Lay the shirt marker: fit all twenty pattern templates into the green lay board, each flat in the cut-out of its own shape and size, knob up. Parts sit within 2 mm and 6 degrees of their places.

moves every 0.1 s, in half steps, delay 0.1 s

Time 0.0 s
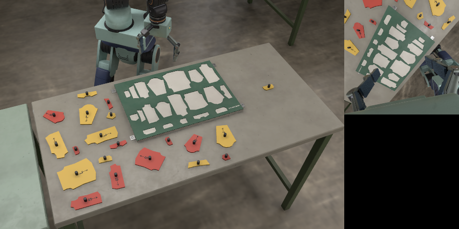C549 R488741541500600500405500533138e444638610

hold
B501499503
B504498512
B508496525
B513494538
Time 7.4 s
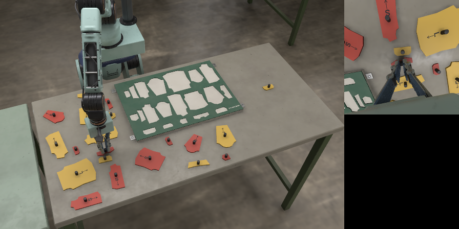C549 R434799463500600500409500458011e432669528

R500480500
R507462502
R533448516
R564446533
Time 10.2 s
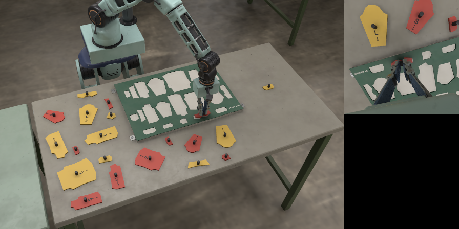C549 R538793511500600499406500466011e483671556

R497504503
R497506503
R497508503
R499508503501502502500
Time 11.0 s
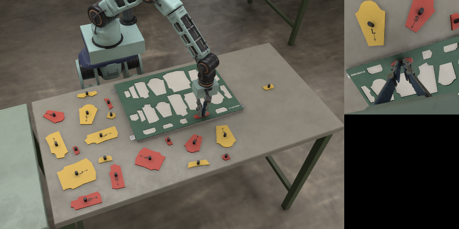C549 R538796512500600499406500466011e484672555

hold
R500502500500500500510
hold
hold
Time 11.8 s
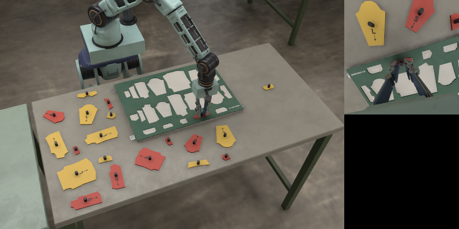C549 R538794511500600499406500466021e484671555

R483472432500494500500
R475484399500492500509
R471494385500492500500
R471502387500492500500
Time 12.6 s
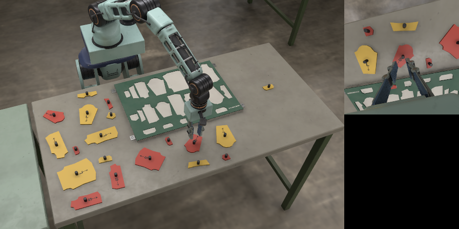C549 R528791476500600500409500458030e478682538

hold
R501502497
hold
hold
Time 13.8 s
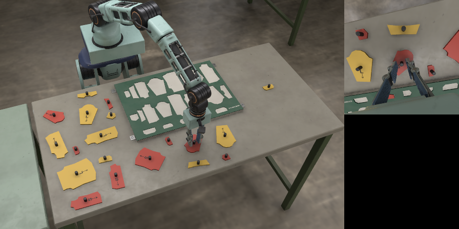C549 R528799474500600499410500457025e479688535

hold
hold
hold
R500496500
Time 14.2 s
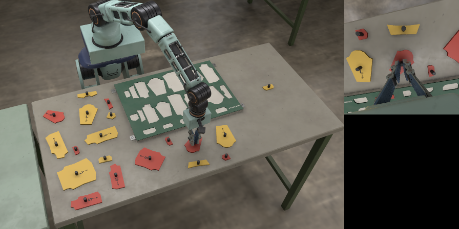C549 R528799474500600499410500457011e479688535

R501480502
R501460508500498500500
R503446539500490500500
R503446575501482502500
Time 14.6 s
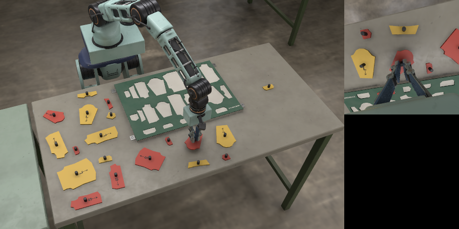C549 R528793476500600499410500456011e478685536

R505462604501478502500
R506482621501474502500
R506496625501472502500
R506498627503472501500
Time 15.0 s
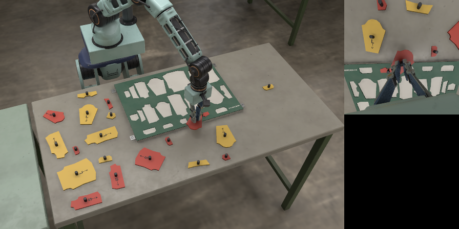C549 R529786499500600498420499440011e476669548

R506500627503472501500
R507500625503472501500
R508500626502472499500
R505500623500472500500
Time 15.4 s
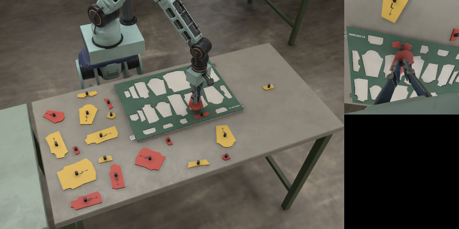C549 R531786526500600499434499425011e474660560

R504500628501470502500
R507500629503472501500
R506500627503472501500
R505504623502472499500
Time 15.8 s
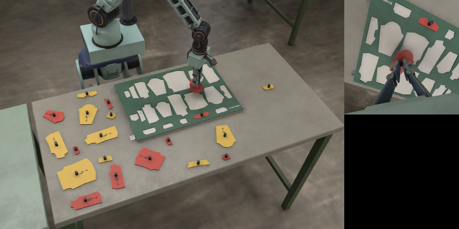C549 R533786554500600499452499413011e474654572

R505512606500476500500
R506522589501480502500
R503528556503488501500
R501530527502494499500
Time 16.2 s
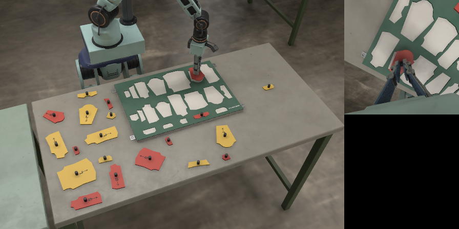C549 R534790575500600499467499405011e477653580

R500520511
hold
hold
hold
R499504498
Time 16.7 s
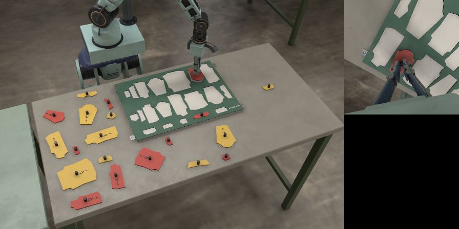C549 R534793578500600499469500405011e479655581

R499508498
R499508498
R499506498
R497508499
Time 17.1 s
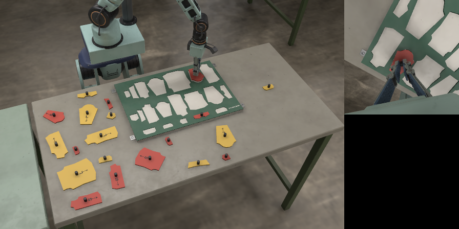C549 R534794577500600500469500405011e480656581

R498510501
hold
R500502500
hold
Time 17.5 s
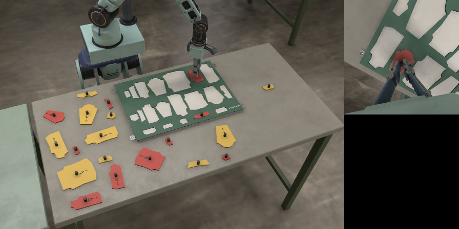C549 R534796577500600500469500405011e481656581

hold
R500500500500500500510
hold
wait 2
R500490500
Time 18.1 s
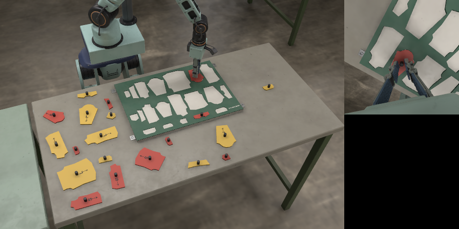C549 R534796577500600500469500405021e481656581

R501472497
R493462475500504500500
R480470435500510500500
R468484401500514500509
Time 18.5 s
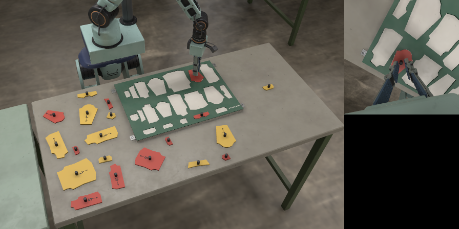C549 R534791575501600499467500405021e477654580

R465494387500518500500
R463498382500520500500
R462500380500518500500
R462500380500518500500
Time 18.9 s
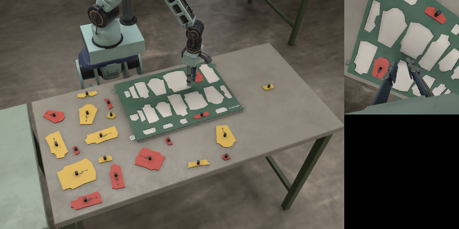C549 R526789552501600500456500410030e471652571

R463500382500518500500
R461500382498518501500
R461500382498518501500
R463500382498520501500
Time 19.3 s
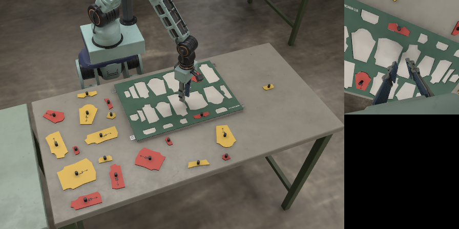C549 R517789527501600500444500417030e467655560

R462500380500520500500
R463500382500518500500
R463502382498518501500
R465506394498516501500
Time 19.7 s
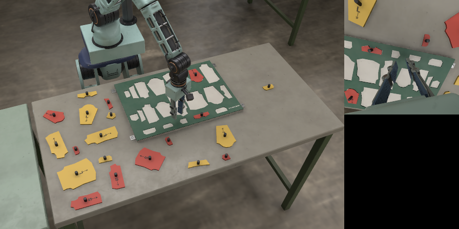C549 R508789501500600500433500426030e463660549

R470508407498514501500
R476512426498512501500
R485518450498508501500
R493516475497504499500
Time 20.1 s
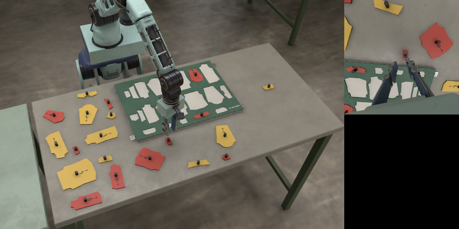C549 R501790481500600500425500434030e462668539

R497506491
hold
hold
hold
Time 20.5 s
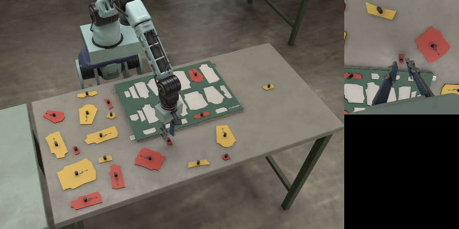C549 R500792477500600499424500435030e462670537

R500510500
R500520500
R500526500
R501524502
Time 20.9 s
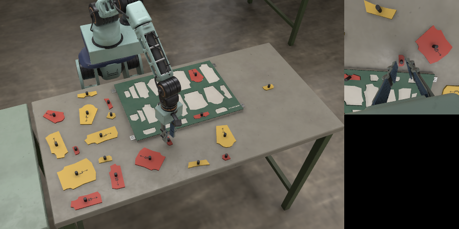C549 R500795477500600499424499435030e462671536

R501520502
R500512500500500500470
hold
hold
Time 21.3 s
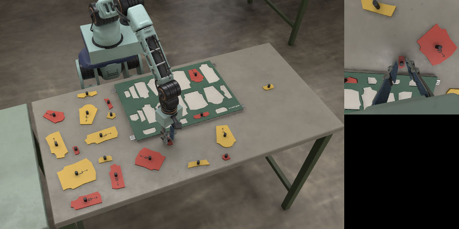C549 R500799477500600499424499435025e463673535

hold
hold
hold
R500496500
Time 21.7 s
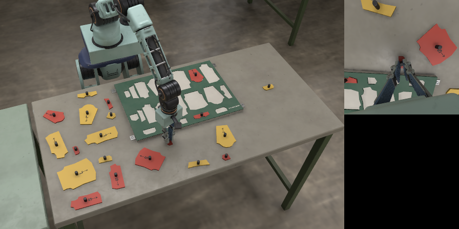C549 R500799477500600499424499435011e463673535

R500478500500502500500
R501458502500508500500
R501444515500534500500
R499446528502562499500
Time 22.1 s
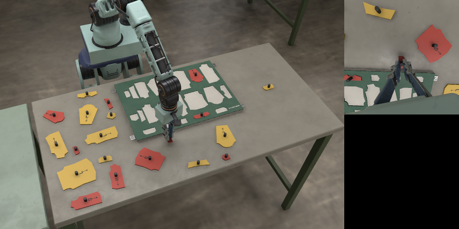C549 R500792478500600499420499440011e462671537

R497464535502580499500
R498488537503586501500
R498500537501590502500
R497500535500588500500
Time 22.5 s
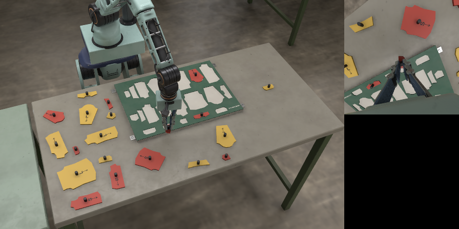C549 R500786485500600500400500495011e464664545

R498500537500590500500
R499502534500588500500
R499510532501580502500
R497520529501568502500
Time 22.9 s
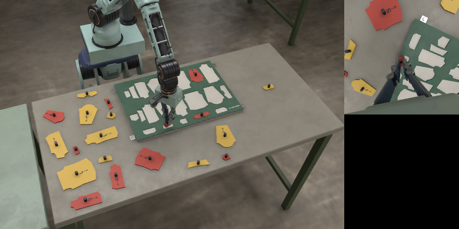C549 R500787493500600499418501558011e469661553

R498528518500548500500
R499532509500526500500
R499522504
R500506500500502500500
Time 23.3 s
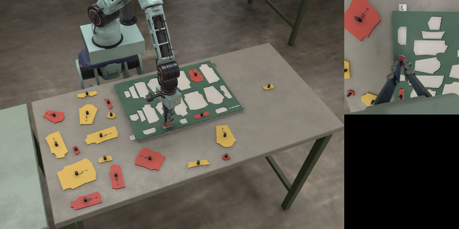C549 R500793497500600500439500580011e473662555

R500500500
hold
hold
R500504500
R500508500500502500500
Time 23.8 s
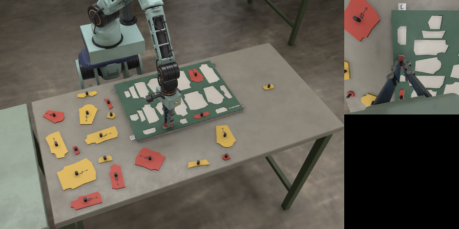C549 R500793496500600500440500580011e474663555

R500510500
R500510500
R500510500
R500508500
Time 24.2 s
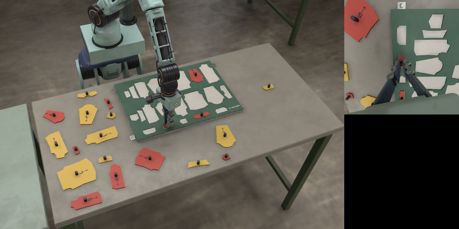C549 R500795497500600500440500580011e474664554

R500506500
hold
hold
R500500500
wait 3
R500500500500500500510
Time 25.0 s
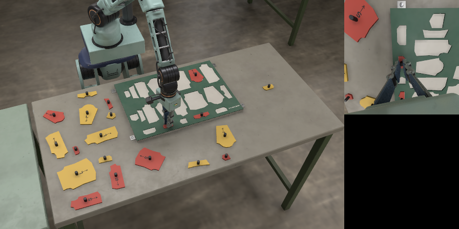C549 R500796496500600500440500580011e474664554

hold
hold
hold
R500494500
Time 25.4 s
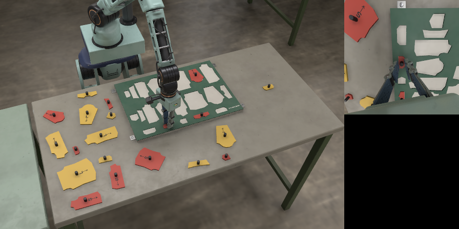C549 R500796496500600500440500580021e474664554

R500480500
R495468487500498500500
R481470452500494500500
R467480418500490500509
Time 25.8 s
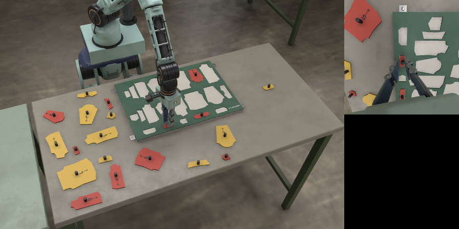C549 R499791494500600499439500579021e473662555

R459490402500486500500
R458496398500486500500
R457500394500486500500
R459506400500488500500
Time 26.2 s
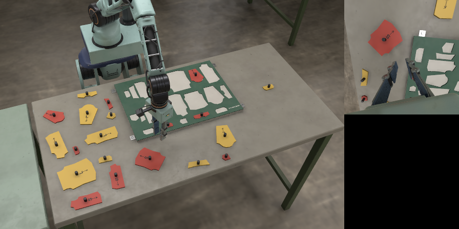C549 R490789473500600500432500573030e469668544

R463510413499490498500
R473512433497492499500
R482514455498494501500
R491514474498496501500
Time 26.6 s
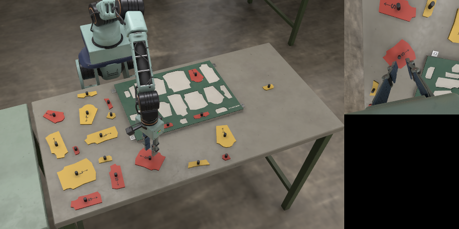C549 R482791456500600500427500568030e464678532

R496510489
R499502496
hold
hold
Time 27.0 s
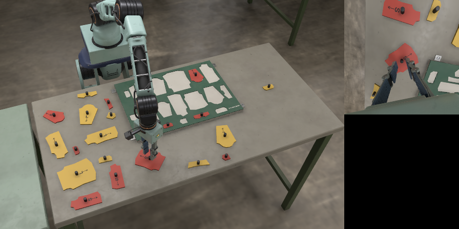C549 R481792454500600500426500567030e463681529

R501510502
R501520502
R501526502
R500526500
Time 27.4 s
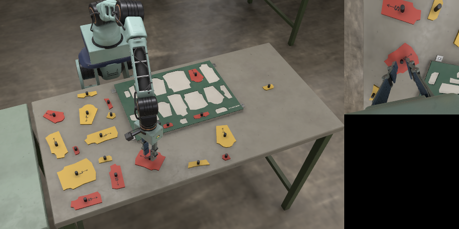C549 R481795454500600499426500567030e464682529

R499518498
R499512498500500500470
hold
hold
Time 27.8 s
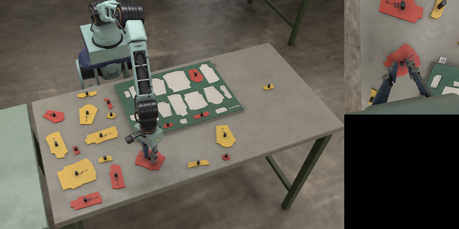C549 R481799454500600500426500567027e464684528

hold
hold
hold
R503496501
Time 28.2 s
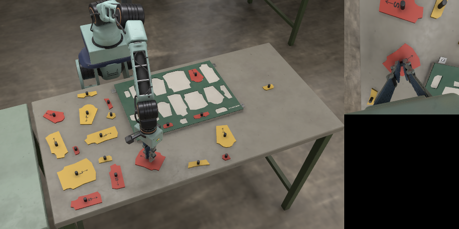C549 R481799454500600499426500567011e464684528

R503476501500498500500
R505456509500492500500
R523444541500468500500
R545444575500440500500
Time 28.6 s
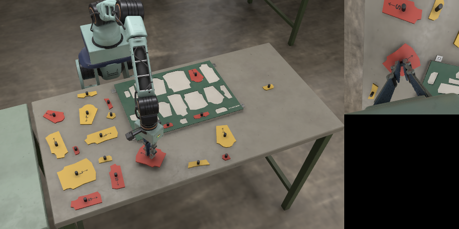C549 R482793455500600499423500563011e464681529

R560462600500420500500
R564486611503412501500
R565498615503410501500
R568500616503408501500
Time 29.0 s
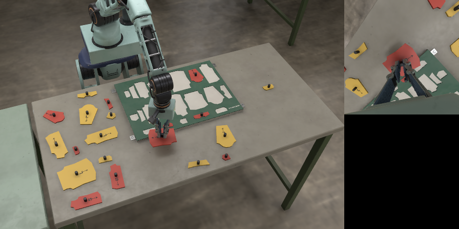C549 R495786477500600499400500508011e464667541

R567500614502408499500
R564500611502410499500
R564498611500410500500
R567498612501410502500
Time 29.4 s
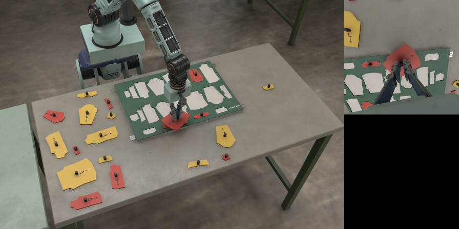C549 R510786501500600499418500443011e465660550

R567500614503408501500
R566502610502412499500
R558510600502420499500
R552522588500430500500
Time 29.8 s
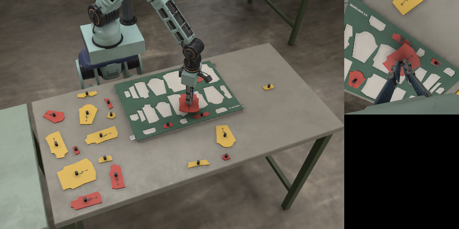C549 R525787525500600499472499404011e468658557

R534530556500454500500
R519532529502476499500
R506520511
R500506500501498497500
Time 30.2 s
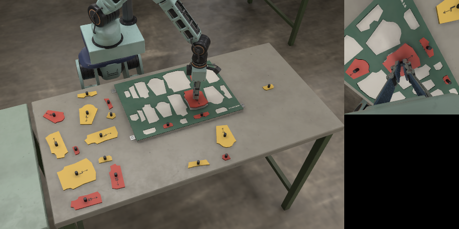C549 R532793536500600499502499400011e474660558

hold
hold
R500504500
R499508498
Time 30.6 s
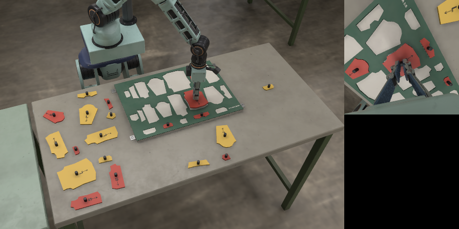C549 R532793536501600500502500400011e473661558

R499510498
R500508500
R500508500
R500508500
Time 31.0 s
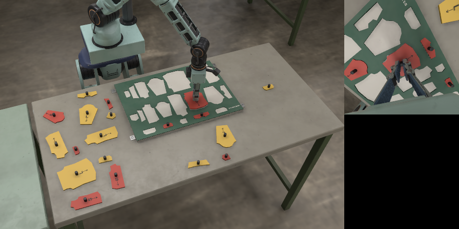C549 R532795536501600500502500400011e474662557

R500506500
hold
hold
R500500500500500500510
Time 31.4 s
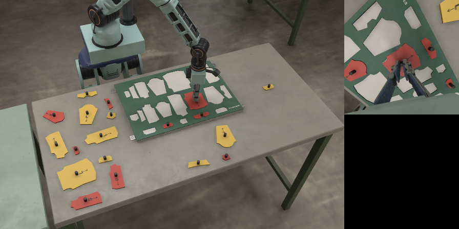C549 R531796536501600500502500400011e475662557

R500500500500500500509
hold
hold
R497490499
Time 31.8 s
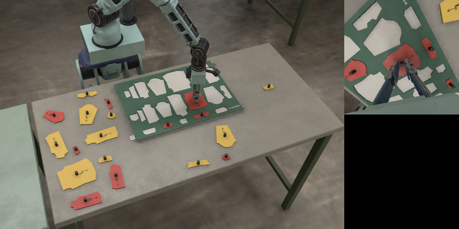C549 R531796536501600500502500400020e475662557

R495470498500502500500
R471462485500514500500
R430470463500530500500
R397484443500544500510
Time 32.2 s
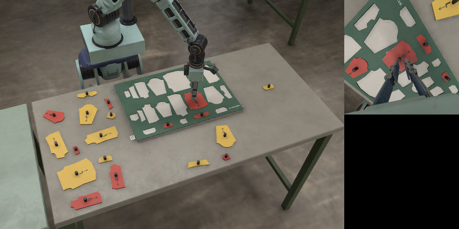C549 R527790533501600499495499400020e471659558

R385494436500550500500
R380498436501552502500
R381500438501550502500
R383500437500550500500
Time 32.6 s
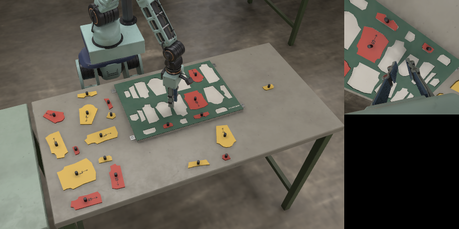C549 R502789520501600499459500409030e459653557

R381500438500550500500
R383500437501550502500
R381500438501552502500
R381500438501552502500
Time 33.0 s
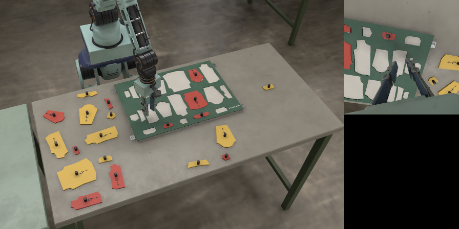C549 R476789507501600500428500431030e448650554

R381500438499550503500
R383500437499550503500
R385500438500550500500
R389504441500548500500
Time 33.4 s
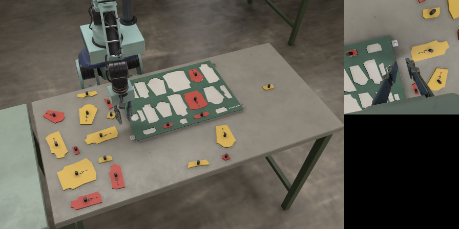C549 R449789494500600500407500463030e439651550

R399508446499544503500
R422514457499534503500
R448518472498522501500
R471516485498512501500
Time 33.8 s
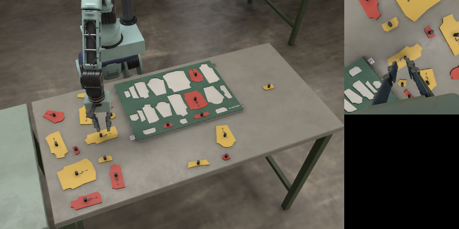C549 R430791484500600500400500492030e432655543

hold
hold
hold
R500500500
